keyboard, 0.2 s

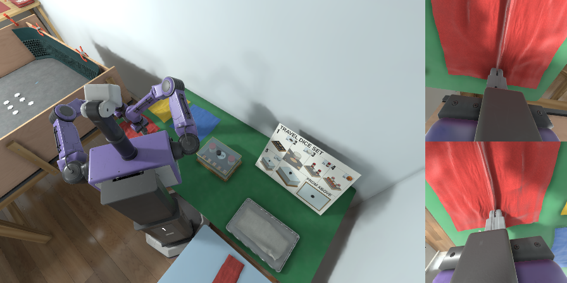R -494 1127 790, 0 100 0, 63 0 77, 2. L -637 1128 906, 0 100 -1, -63 -1 -77, 2. Base. Camera 1146, -4 84 54, 100 4 0

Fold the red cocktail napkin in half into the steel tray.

R> r17 x2 L> r17 s1
